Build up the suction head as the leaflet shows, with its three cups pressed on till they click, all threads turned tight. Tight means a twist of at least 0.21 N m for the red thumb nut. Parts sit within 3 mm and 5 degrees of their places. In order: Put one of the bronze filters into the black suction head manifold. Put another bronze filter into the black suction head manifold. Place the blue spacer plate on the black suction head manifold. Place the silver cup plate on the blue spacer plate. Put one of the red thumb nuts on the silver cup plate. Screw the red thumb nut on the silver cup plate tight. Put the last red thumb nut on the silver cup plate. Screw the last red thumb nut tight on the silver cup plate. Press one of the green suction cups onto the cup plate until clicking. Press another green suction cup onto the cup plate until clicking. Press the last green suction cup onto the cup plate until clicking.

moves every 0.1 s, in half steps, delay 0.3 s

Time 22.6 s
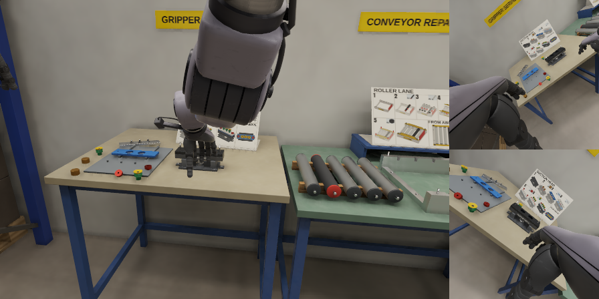C519 R476576433500600500511500599096t515488623i526605624m505606625r484606622l460602603e498506332 L373517390500600500489500401096t515512623i526395624m505394625r484394622l460398603e326477297

hold
R502500500
R510502503504502498500
R525502507508508497500
R541504509513512493500
R557502510519514490500
R571500512525516489500
R583496513534518488500
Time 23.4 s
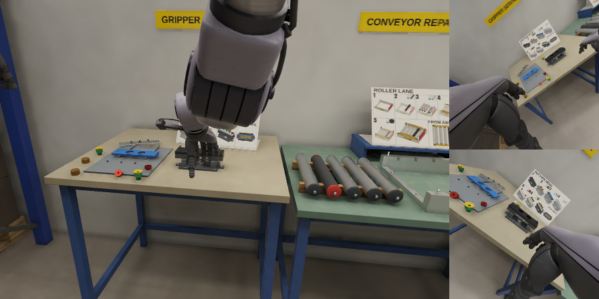C519 R480576434502600504515496599096t515488623i526605624m505606625r484606622l460602603e499507331 L373517390500600500489500401096t515512623i526395624m505394625r484394622l460398603e326477297

R591490510538518488500
R598480505542514486500
R599470501546508485500
R589464492548500485500
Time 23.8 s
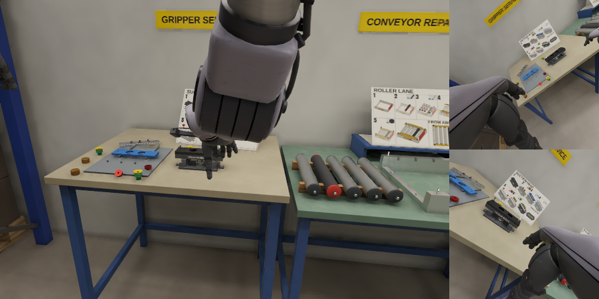C519 R496575437512596524525474593096t515488623i526605624m505606625r484606622l460602603e503512324 L373517390500600500489500401096t515512623i526395624m505394625r484394622l460398603e326477297

R581456481548492485500
R568452471546484487500
R550446465541472490500
R531442459535462494500e537518434
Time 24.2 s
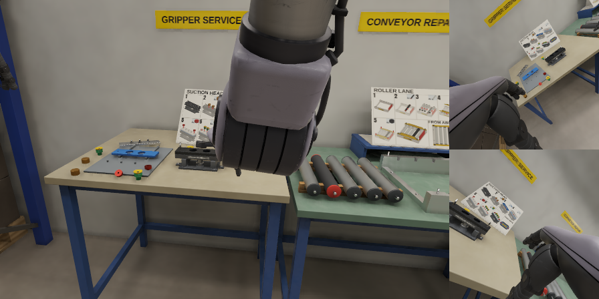C519 R515569438521584550525446580096t515488623i526605624m505606625r484606622l460602603e508516316 L373517390500600500489500401096t515512623i526395624m505394625r484394622l460398603e326477297

R513444459524458499500e533512441
R497448455514454502500
R490460447500452502500
R491478439486454502500
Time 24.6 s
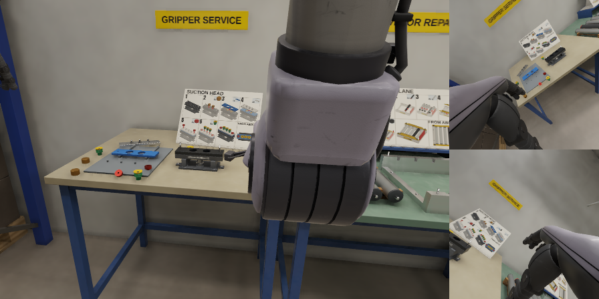C519 R526557432514564576507423563096t515488623i526605624m505606625r484606622l460602603e516521302 L373517390500600500489500401096t515512623i526395624m505394625r484394622l460398603e326477297

R497492431473460503500
R506502424464468500500
R517510417456476497500
R527512416452488497500
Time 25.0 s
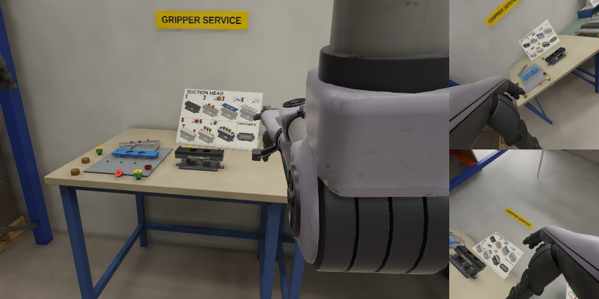C519 R523549419483565574484424563096t515488623i526605624m505606625r484606622l460602603e525522288 L373517390500600500489500401096t515512623i526395624m505394625r484394622l460398603e326477297

R537510418450498495500
R545506420451508491500
R552502425453516489500
R554496431459524489500
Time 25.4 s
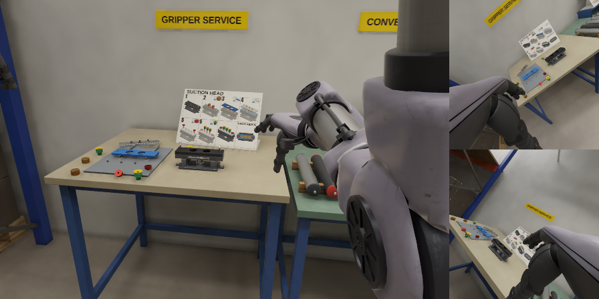C519 R527552400476585547473448581096t515488623i526605624m505606625r484606622l460602603e533521278 L373517390500600500489500401096t515512623i526395624m505394625r484394622l460398603e326477297

R553490435463528488500
R551484441469530489500
R545482453477528489500
R541482460483526490500
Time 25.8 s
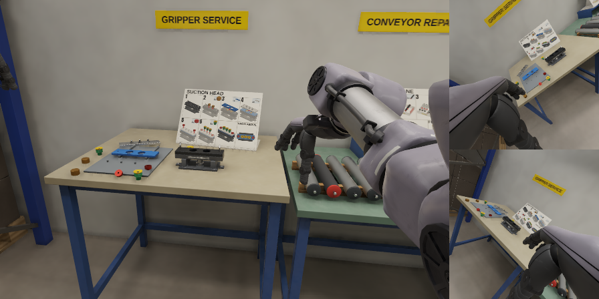C519 R537552385485596522480476595096t515488623i526605624m505606625r484606622l460602603e537519272 L373517390500600500489500401096t515512623i526395624m505394625r484394622l460398603e326477297

R534484467487524491500
R525486475489518493500
R516490482492514495500
R509494491
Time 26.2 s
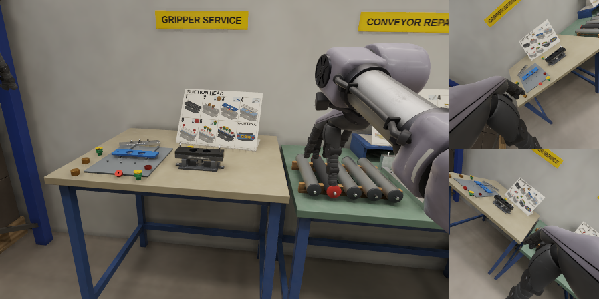C519 R549548372497600504502496600096t515488623i526605624m505606625r484606622l460602603e542517266 L373517390500600500489500401096t515512623i526395624m505394625r484394622l460398603e326477297

R502498498
hold
hold
hold
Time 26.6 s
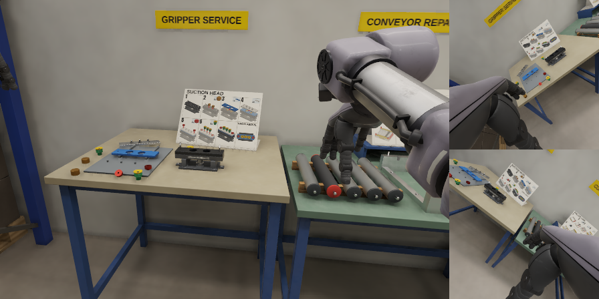C519 R552546368500600500511500599096t515488623i526605624m505606625r484606622l460602603e543516265 L373517390500600500489500401096t515512623i526395624m505394625r484394622l460398603e326477297

B502501497
B509506490
B519512479
B528518468
B537523458
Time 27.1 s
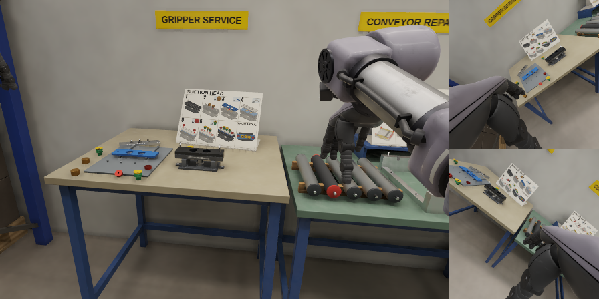C519 R552546368500600500511500599096t515488623i526605624m505606625r484606622l460602603e543516266 L374517391500600500489500401096t515512623i526395624m505394625r484394622l460398603e325477300

B545527449
B552531442
B554532439
B557533435
